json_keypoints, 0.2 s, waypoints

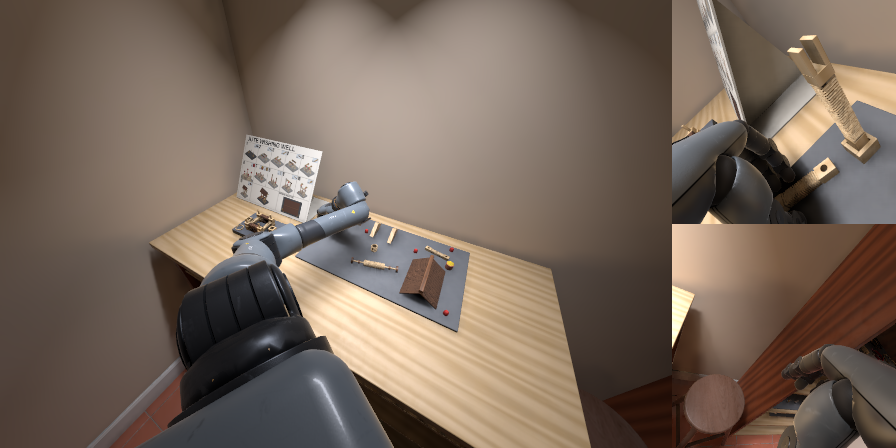R 540 -275 1139, 0 0 -100, 100 0 0, 96, tips 17 -13 122, 29 106 123, 6 107 125, -18 107 121. L 424 688 825, 0 0 -100, 35 -94 0, 30, tips 17 -22 124, 25 -68 125, 6 -69 124, -13 -41 66. Base. Head 60 39. Camera 93 74 1400, 39 67 -63, 87 -50 0
{"right": {"points": [540.0, -275.2, 1259.2, 481.9, -275.2, 1139.2, 597.9, -275.2, 1139.2], "thumb": [16.8, -12.6, 122.0], "index": [29.1, 106.0, 123.5], "middle": [5.6, 106.9, 124.6], "ring": [-18.0, 106.8, 121.1]}, "left": {"points": [424.4, 687.8, 944.6, 432.5, 664.6, 824.5, 415.4, 711.1, 824.6], "thumb": [16.8, -22.2, 123.6], "index": [25.4, -68.0, 124.6], "middle": [5.6, -68.5, 124.4], "ring": [-13.1, -40.6, 66.3]}, "base": [0.0, 0.0, 0.000], "head": [1.046, 0.682]}

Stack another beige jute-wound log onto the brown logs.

{"right": {"points": [540.0, -275.1, 1259.2, 482.0, -275.1, 1139.2, 598.0, -275.1, 1139.2]}, "left": {"points": [424.3, 687.9, 944.6, 430.7, 669.7, 824.6, 417.1, 706.4, 824.7], "thumb": [17.3, -32.3, 121.6], "index": [24.9, -62.9, 123.1], "middle": [5.6, -65.1, 122.9], "ring": [-13.1, -40.6, 64.4]}}
